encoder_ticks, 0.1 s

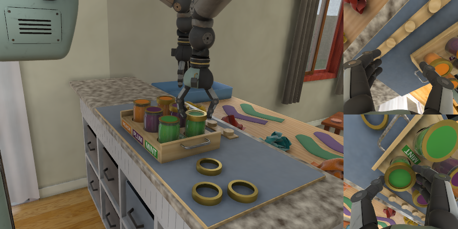R joints 98 27 -112 106 -71 3 31, 487 -116 126, -1 0 -100, -73 68 1, 66, tips 0 -43 145, 23 33 146, 0 40 146, -23 34 146. L joints 112 14 -136 80 -53 28 -159, 620 148 165, 0 0 -100, -72 -70 0, 86, tips 0 53 145, 23 -51 146, 0 -51 147, -23 -51 146. Torso joints 841. Camera -21 -736 399, 52 78 -34, 84 -54 4
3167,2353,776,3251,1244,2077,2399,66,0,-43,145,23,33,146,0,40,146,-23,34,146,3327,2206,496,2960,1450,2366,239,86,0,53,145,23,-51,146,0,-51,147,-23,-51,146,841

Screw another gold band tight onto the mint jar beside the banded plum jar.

3161,2352,778,3245,1244,2072,2718,51,0,-23,142,23,24,144,0,25,145,-23,23,144,3327,2205,496,2958,1450,2368,238,87,0,54,144,23,-51,146,0,-51,147,-23,-51,146,840
